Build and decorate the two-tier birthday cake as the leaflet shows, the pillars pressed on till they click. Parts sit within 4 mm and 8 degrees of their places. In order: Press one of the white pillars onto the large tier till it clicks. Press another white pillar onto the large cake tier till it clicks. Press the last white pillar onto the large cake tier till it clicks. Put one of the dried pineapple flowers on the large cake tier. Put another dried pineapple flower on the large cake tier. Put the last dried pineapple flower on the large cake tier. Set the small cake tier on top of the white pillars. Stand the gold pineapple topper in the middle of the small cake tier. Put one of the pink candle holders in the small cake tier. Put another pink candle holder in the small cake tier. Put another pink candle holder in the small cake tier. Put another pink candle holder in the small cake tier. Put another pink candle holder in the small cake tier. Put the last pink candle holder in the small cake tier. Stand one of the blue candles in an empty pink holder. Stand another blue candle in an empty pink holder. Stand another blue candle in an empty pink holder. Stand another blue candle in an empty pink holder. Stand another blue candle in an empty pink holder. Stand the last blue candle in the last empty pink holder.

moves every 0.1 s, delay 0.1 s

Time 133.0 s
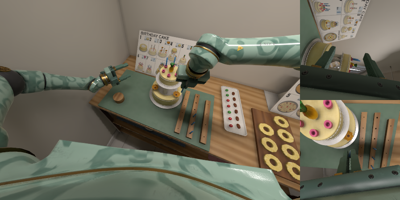C557 R536586331503597526599500487006e601521292 L465599373585500553500400500072e388548301

R464472530
R469479537
R474486543
R482493542
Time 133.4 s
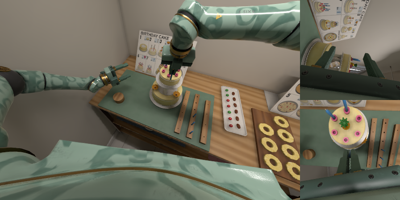C557 R522575343504597525599500487006e585515299 L465599373585500553500400500072e388548301

R490499536
R496501524
R499501512
hold
